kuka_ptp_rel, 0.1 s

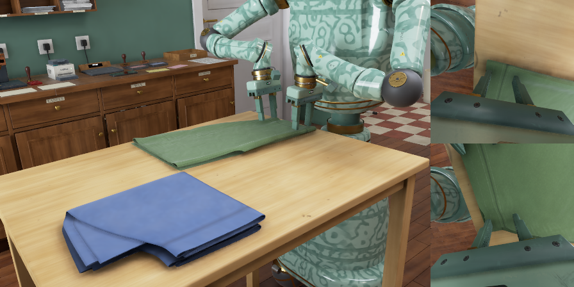R joints 58 42 -92 133 -160 95 -28, 273 -103 29, 0 17 -98, 100 2 0, 45. L joints 43 24 -79 126 85 -125 46, 261 39 30, 0 -9 -100, 100 2 -1, 46. Torso joints 321. Base. Camera 1154 877 406, -53 -78 -34, -82 57 -5

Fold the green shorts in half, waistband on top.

R: PTP_REL {A1 -0.07, A2 0.10, A3 -0.03, A4 0.00, A5 -0.04, A6 -0.12, A7 -0.01}
L: PTP_REL {A1 -0.02, A2 -0.03, A3 0.00, A4 -0.12, A5 -0.09, A6 0.10, A7 -0.13}
